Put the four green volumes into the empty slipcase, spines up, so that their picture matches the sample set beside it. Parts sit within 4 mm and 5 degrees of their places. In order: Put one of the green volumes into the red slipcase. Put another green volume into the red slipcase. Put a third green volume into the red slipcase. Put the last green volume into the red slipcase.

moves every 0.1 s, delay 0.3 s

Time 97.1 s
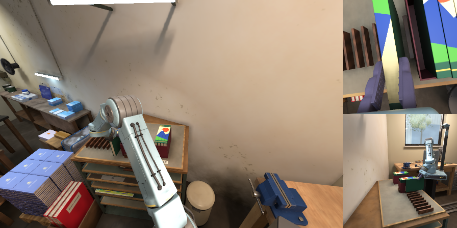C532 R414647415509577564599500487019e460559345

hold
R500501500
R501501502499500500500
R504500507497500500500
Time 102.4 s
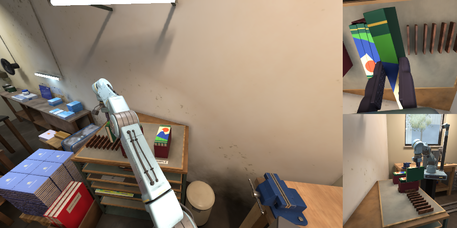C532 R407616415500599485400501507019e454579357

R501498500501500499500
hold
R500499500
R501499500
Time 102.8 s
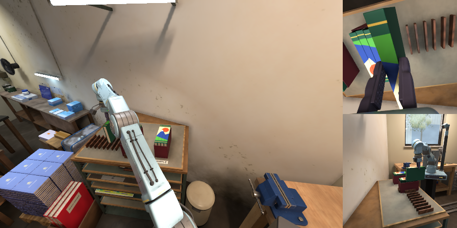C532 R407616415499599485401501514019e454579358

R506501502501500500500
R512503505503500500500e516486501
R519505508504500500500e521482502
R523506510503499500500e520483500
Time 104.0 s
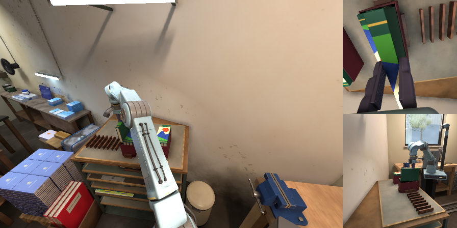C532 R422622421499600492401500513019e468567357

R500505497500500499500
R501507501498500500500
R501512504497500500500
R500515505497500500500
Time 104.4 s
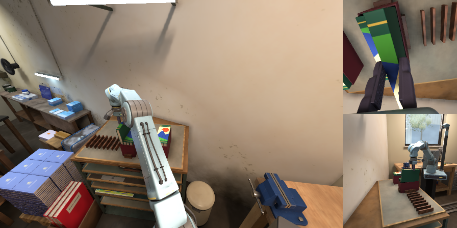C532 R422625420499600492401500513019e468567357

R500518504497500500500
R500521503498500500500
R500522502
R500523501500500501500
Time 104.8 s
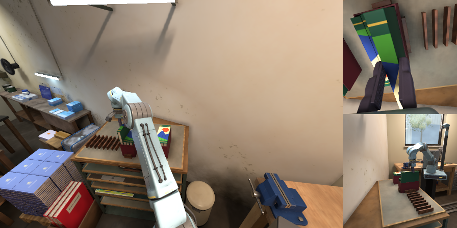C532 R422631421499599488401501513019e467571360

R501521500
R500517500
R500513500500500499500
R500510500
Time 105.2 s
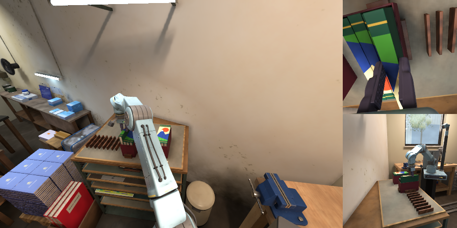C532 R422642422498599486401499513019e468576363

hold
hold
hold
R500499500
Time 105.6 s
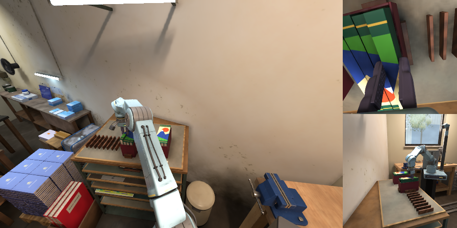C532 R422647422498599486401500513019e467577364

R500500500500500500510
hold
hold
hold
R500499500
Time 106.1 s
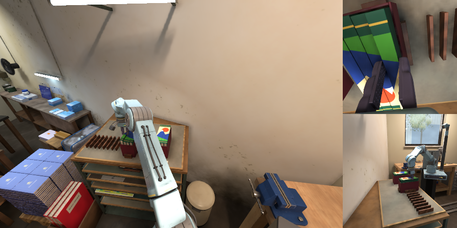C532 R422647422498599486401500513030e467578364

R500491500
R499482499500500500515
R498472497
R498467493
R499463488
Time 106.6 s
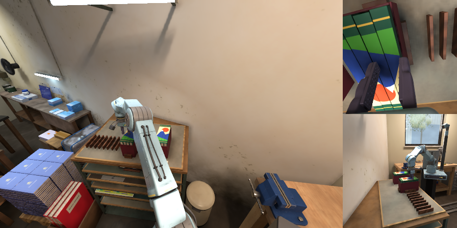C532 R422644422498599485401500513030e467576363

R499462485
R499470486
R500480490
R500491496
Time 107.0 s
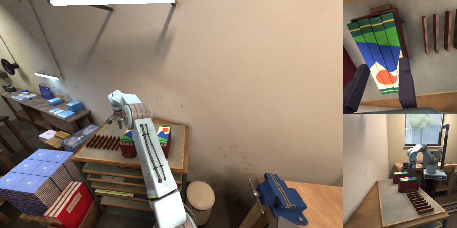C532 R421630418498599486401500513045e467568358

hold
hold
hold
hold
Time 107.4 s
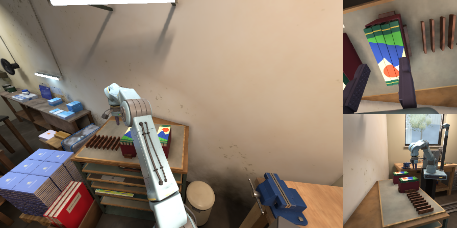C532 R421622414498599486401500513045e468565355

hold
hold
hold
hold
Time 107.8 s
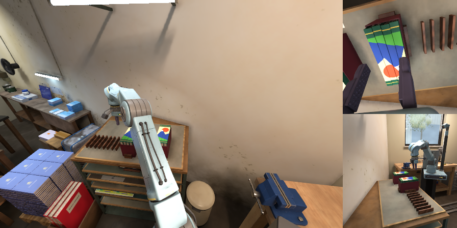C532 R421622414498599486401500513045e468565355

hold
hold
hold
hold
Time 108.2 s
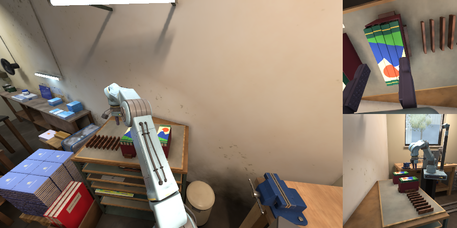C532 R421622415498599486401500513045e468565355

done
